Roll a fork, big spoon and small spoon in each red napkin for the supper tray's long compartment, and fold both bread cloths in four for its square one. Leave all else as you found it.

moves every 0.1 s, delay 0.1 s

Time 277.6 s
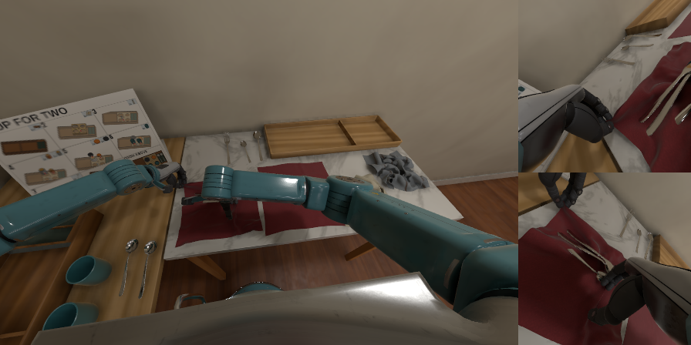C552 R478631314504596473501527596050t515514624i521579625m504579625e548583298 L429631338509600502493502400000t516458621i521444623m504443624e380566256

R506500500
R505500499
R505500499e505498502
R505500500
R504500500
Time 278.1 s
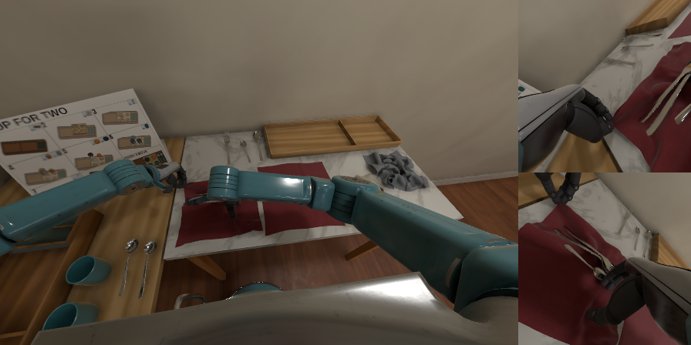C552 R480631314504596473501527596050t515514624i521579625m504579625e551583298 L429631338509600502493503400000t516458621i521444623m504443624e380566256

R503500500
R502500500
hold
hold
R500498500
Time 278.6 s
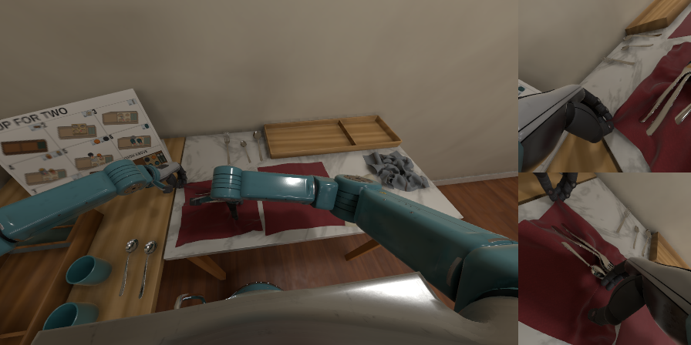C552 R482631314504596473501527596050t515514624i521579625m504579625e553583298 L429631338509600502493502400000t516458621i521444623m504443624e380566256

R500495500
R499490500
R499487500500499501500
R498487501500496501500
R499489501500492502500
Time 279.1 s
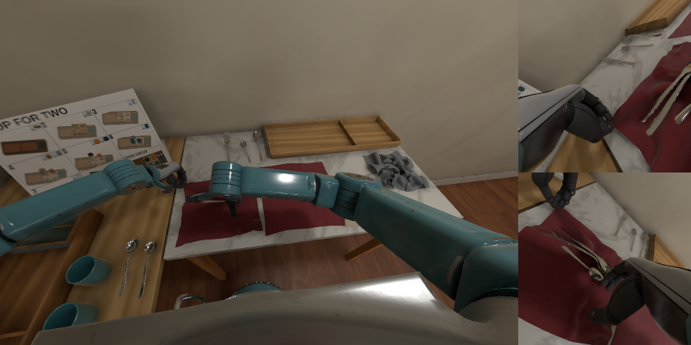C552 R482626314504596473499527596050t515514624i521579625m504579625e553582299 L429631338509600502493502400000t516458621i521444623m504443624e380566256

R498493502499488503500
R498496503499486504500
R498498503500484505500
R497499502500483505500
R498500502499483505500
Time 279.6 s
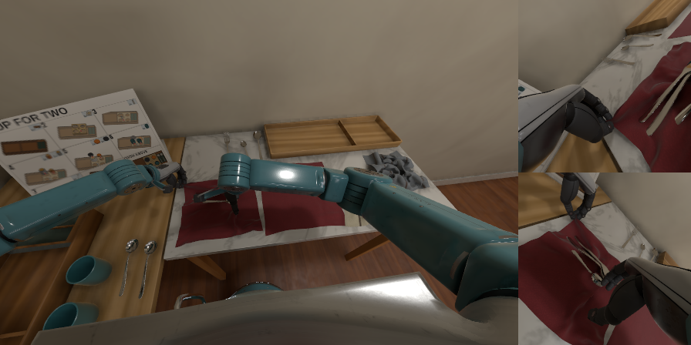C552 R481623315504596473474527593050t515514624i521579625m504579625e557580301 L429631338509600502493502400000t516458621i521444623m504443624e380566256

R498499503499484505500t501501500m500499500e513495504
R498499503500484505500
R498499503500483505500
R497499502499483505500
R498499503499484505500i501499501
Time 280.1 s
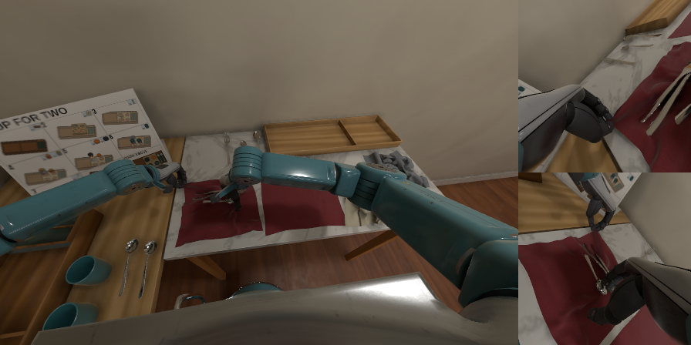C552 R479623316504596474445524580049t515515624i521579625m504579625e563578303 L429631338509600502493502400000t516458621i521444623m504443624e380566256

R498500503500484505500
R497501503500483505500
R497502504499483505500
R497503505499483505500
R496504505499484504500
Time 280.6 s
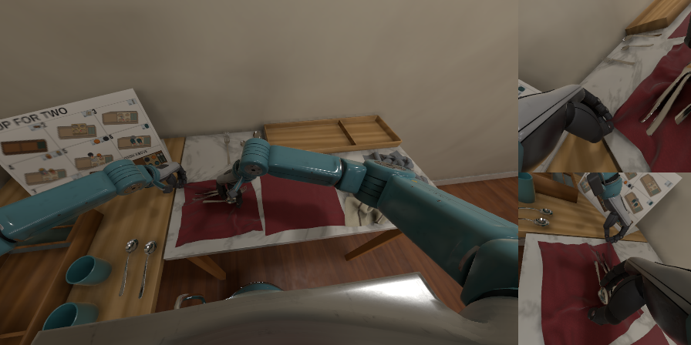C552 R478623318504596474421519559048t515515624i521578626m504578625e567577303 L429631338509600502493503400000t516458621i521444623m504443624e380566256

R496504506500484504500
R495504506500483505500
R496505505499483505500
R496506505499484504500
R497507505500486504500
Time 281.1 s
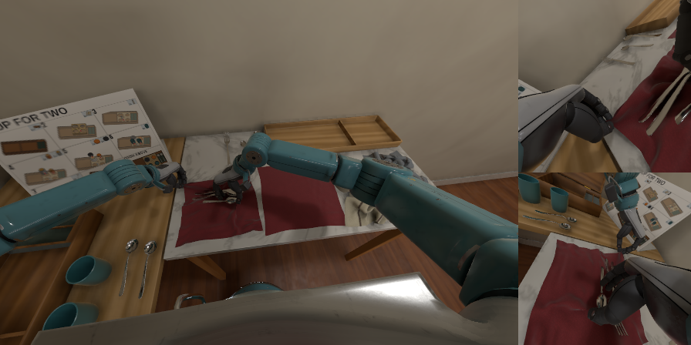C552 R475626321504596474405512529048t515515624i521578626m504578625e564576304 L429631338509600502493502400000t516458621i521444623m504443624e380566256

R498509503500489503500
R499510502500492502500
R499508501500496501500
R499506500
R500506500
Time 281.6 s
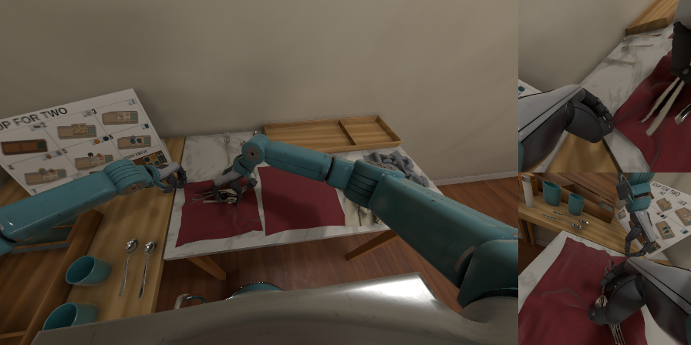C552 R474630322504597474402509517048t515515624i521578626m504578625e562577303 L429631338509600502493502400000t516458621i521444623m504443624e380566256

R500507500
R500506500
R500505500
R500504500
R500503500
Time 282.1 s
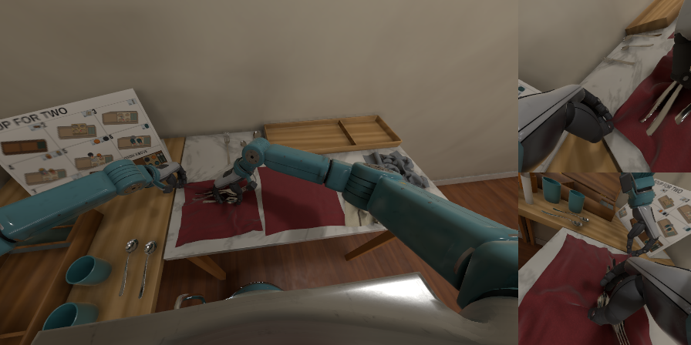C552 R474633322504597474402509517048t515515624i521578626m504578625e561578303 L429631338509600502493502400000t516458621i521444623m504443624e380566256

hold
hold
R500501500501499499500e500496502
R500500500502499498500
R500500499504498496500
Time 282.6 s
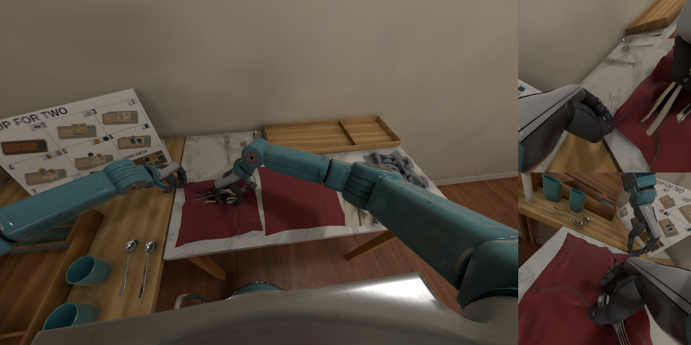C552 R474633323505597475402509516048t515515624i521578626m504578625e561578303 L429631338509600502493503400000t516458621i521444623m504443624e380566256

R499499499506497494500
R498499499508496492500
R498498499509496491500
R498498499509496492500m500501500
R498499499508496493500
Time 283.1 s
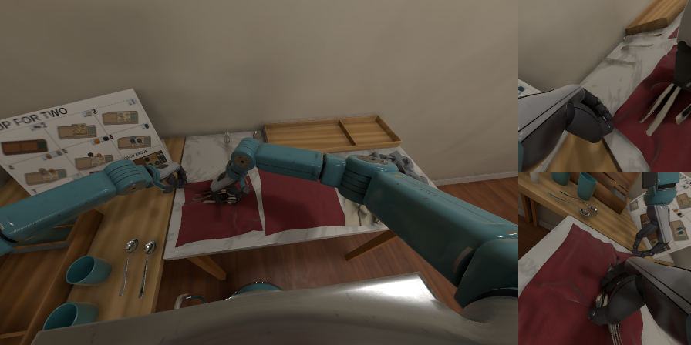C552 R474633323518598489403519513048t515515624i521578626m504578625e557574305 L429631338509600502493502400000t516458621i521444623m504443624e380566256

R498499499505497495500
R499499499503498497500
hold
hold
hold
